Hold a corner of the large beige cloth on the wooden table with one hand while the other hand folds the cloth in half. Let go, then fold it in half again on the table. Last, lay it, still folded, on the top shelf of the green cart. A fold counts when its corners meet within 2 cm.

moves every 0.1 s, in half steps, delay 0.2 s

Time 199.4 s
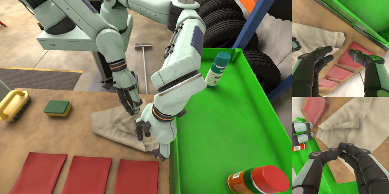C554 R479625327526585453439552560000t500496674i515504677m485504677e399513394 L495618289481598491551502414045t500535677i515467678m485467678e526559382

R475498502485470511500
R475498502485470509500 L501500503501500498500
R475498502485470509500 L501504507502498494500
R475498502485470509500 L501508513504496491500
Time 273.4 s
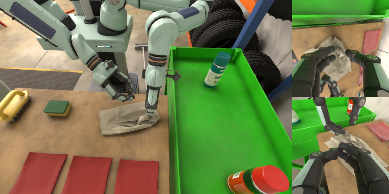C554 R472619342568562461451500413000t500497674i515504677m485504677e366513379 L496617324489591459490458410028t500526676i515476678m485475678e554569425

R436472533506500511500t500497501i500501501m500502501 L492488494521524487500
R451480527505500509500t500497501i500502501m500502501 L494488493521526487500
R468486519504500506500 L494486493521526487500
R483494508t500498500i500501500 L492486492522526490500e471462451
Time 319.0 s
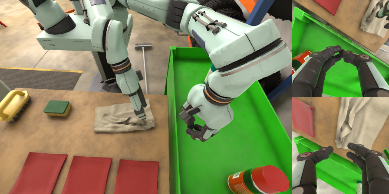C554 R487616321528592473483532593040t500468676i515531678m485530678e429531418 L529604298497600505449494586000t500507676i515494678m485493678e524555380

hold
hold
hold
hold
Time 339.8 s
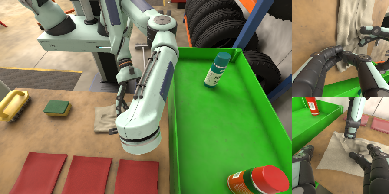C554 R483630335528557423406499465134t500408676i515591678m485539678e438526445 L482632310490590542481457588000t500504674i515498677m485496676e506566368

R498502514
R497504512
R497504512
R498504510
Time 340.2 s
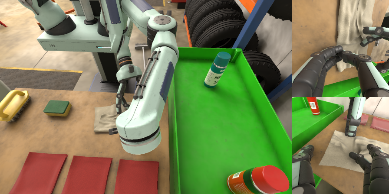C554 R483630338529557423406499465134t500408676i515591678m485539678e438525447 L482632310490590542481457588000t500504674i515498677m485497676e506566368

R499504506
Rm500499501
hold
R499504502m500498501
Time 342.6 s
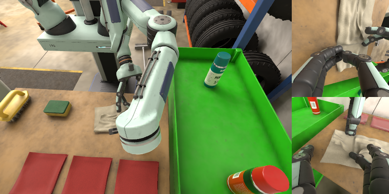C554 R482630340528557423406499465134t500408676i515591678m485539678e438525449 L482632310490590542481457588000t500504674i515498677m485497676e506566368

Rm500499501
Rm500498502
hold
hold
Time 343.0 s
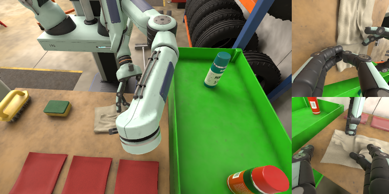C554 R482630340528557423406499465134t500408676i515591678m485540677e438525448 L482632310490590542481457588000t500504674i515498677m485497676e506566368

hold
hold
hold
hold
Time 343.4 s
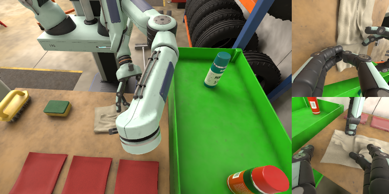C554 R482630340528557423406499465134t500408676i515591678m485539678e438525448 L482632310490590542481457588000t500504674i515498677m485497676e506566368

hold
R501498498
R500492500
R500482500 L502502501
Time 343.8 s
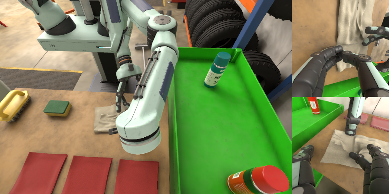C554 R482630340528557423406499465134t500408676i515591678m485539678e438525449 L482632310490590542481457588000t500504674i515498677m485497676e506566368

R501474498 L502496501498500499500
R498470499500498500500 L501486498496500498500
R493470501500496500500 L501476498494500498500
R478476501502490501500 L500468500490498498500
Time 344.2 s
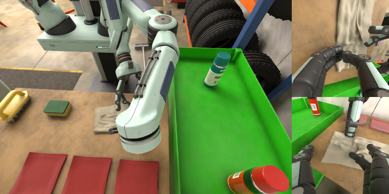C554 R482627340528557423406500465134t500408676i515591678m485538678e437522449 L482632310491590542481457588000t500504674i515498677m485496676e507566368

R464484502502484501500 L502464505486496496500
R453492504502478501500 L508462517483492495500
R446496505504474502500 L509462530480490496500e572480550
R440496507504470502500 L511460540478486495500t500489494i500509495m500508496e578482562
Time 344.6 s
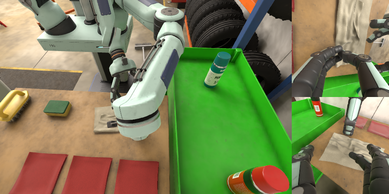C554 R477621340534558426410499457134t500408676i515591678m485538678e430512441 L483625311493594534478465591000t500504674i515497677m485496676e512561371

R439498506504468500500 L511462540476486494500t500493496i500505497m500504498e573482564
R439498506504470500500 L510468533480488496500t500497498i500502498m500501499e553482549
R443500506504472502500 L505482524488492497500t500500499i500500499m500499500
R457500503504478502500 L503492512t500503501i500498501m500497501
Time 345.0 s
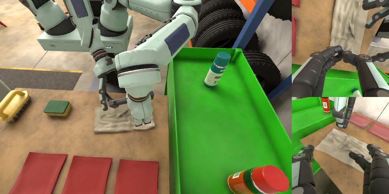C554 R467621342546560435419499441134t500408676i515591678m485538678e412500422 L485618317494598519469480593000t500504674i515496677m485495676e527557384

R471500503504486500500
R484500502503492499500 L500500500
L500500500t500502500
Li500499500
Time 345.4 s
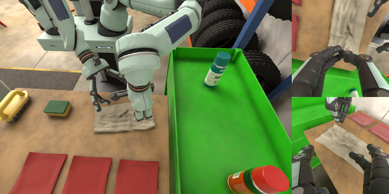C554 R457621343556561444429500429134t500408676i515591678m485538678e397496410 L486615320495599513466486593000t500506675i515495678m485493677e532555388

hold
hold
Lm500501500
R498500499500502500500 L497500501500498500500t500501500i500499500m500499500
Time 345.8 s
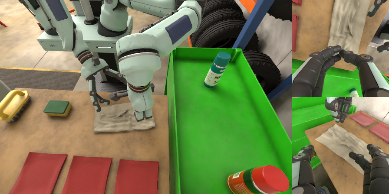C554 R457621343556561445430500429134t500408676i515591678m485538678e395496408 L486615320495599513466486593000t500508675i515494678m485492677e532555388

R499502497497506501500 L490504502498496499500t500508502i500492501m500494501
R502506496493514501500 L482508506498494499500t500516502i500484501m500486501
R503508497489522500500 L472512510498492499500t500517501i500483500m500485500
R504508495487530501500e584524564 L464514513498488499500t500511500m500489500
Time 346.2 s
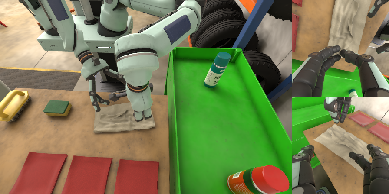C554 R456621342554561442428499431134t500408676i515591678m485538678e397496409 L484616320495599513464486592001t500513676i515489678m485489678e532555388

R502508494487534501500e593532577 L461514514496488498500i500495500m500495500
R503508493485534500500e593540583 L460516513496488498500t500501500
R503508493485534500500 L459516515497486501500
R503508493484534502500 L458516512497486501500t500499500e494508493
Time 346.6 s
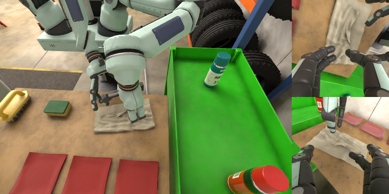C554 R457623341541556428415494448134t500408676i515591678m485538678e412501420 L477619323496599511456489589028t500526676i515475678m485476678e531555388

R504508495484534502500 L461514514496488498500i500501500e494508493
R504510495487530501500 L467514512498490499500e494508493
R503512497489522500500 L475510509498492499500e497506497
R502514496491514501500 L485506504498494499500
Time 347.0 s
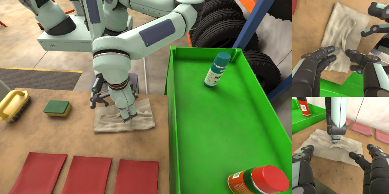C554 R457624339525549416406490467134t500408676i515591678m485538678e428512437 L469622325495600508449490585027t500526676i515475678m485476678e530557386

R500516500496508500500
R500516500 L500500500
R500518500
R500518500
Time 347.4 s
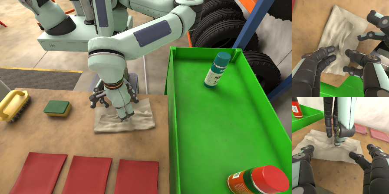C554 R457627338515544411403489479134t500408676i515591678m485538678e435521446 L466624326496600507445492583027t500526676i515476678m485476678e530557386

R500518500
R500516500
R498510499
R497510501
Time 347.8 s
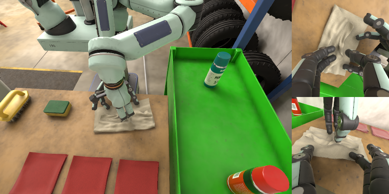C554 R458631338515543411403489479134t500408676i515591678m485538678e437524445 L466624326495600507445492583027t500526676i515476678m485476678e530557386

hold
hold
Rm500501501 L500502500
L500506500
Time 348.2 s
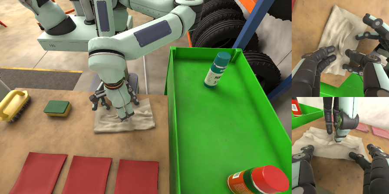C554 R458631338515543411403490479134t500408676i515591678m485538678e437525444 L466624326496600507445492583027t500526676i515476678m485476678e530557386

L500512500
Rm500501501 L500516500
L501518498
L501518498
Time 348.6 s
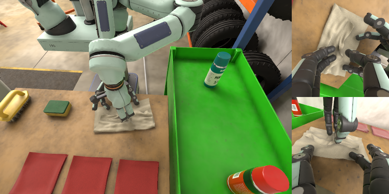C554 R458631338515543411403490479134t500408676i515591678m485538678e437525444 L466625326496600507445492583027t500526676i515476678m485476678e530558386

L500518500
L500518500
Rm500502500 L500514500
Rm500502499 L500508500
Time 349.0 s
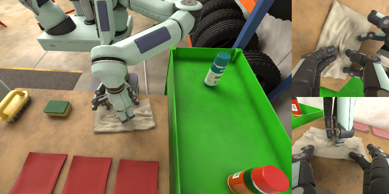C554 R458631338515543411403490479134t500408676i515591678m485538678e437525445 L466629326495600507445491583027t500526676i515476678m485476678e530561386

hold
hold
Rm500501500
Rm500500501
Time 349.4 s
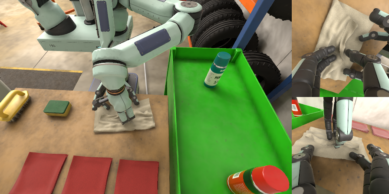C554 R458631338515543411403490479134t500408676i515591678m485539677e437525444 L466631326496600507445492583027t500526676i515476678m485476678e530562386

Lt500499500i500502500m500501500
Rm500499502 Lt500496500i500505500m500505500
Rm500499502 L499502502i500505500
L497502503t500496500i500505500m500505500
